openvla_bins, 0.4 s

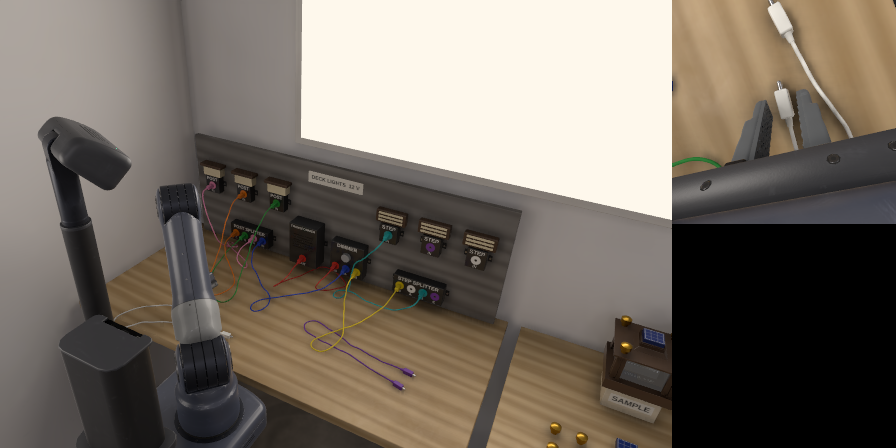R -383 278 1535, 35 91 21, -57 39 -72, 26. Base. Camera 1037, 4 -87 -49

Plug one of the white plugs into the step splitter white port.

129 137 132 128 128 128 61 128 128 128
